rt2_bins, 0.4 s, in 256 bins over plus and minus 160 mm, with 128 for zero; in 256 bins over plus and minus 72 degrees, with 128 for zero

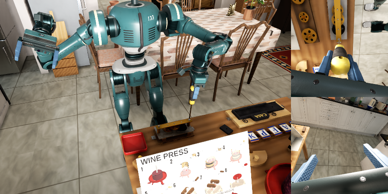R 403 -468 474, 90 -17 -41, 3 -90 43, 110. L 489 162 247, -1 -2 -100, -96 26 0, 32. Base. Camera 1154 -261 816, -76 21 -61, 28 96 -1

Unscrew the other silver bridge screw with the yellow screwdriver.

0 128 128 128 128 128 128 0 129 127 128 129 127 47 255 128 128 128
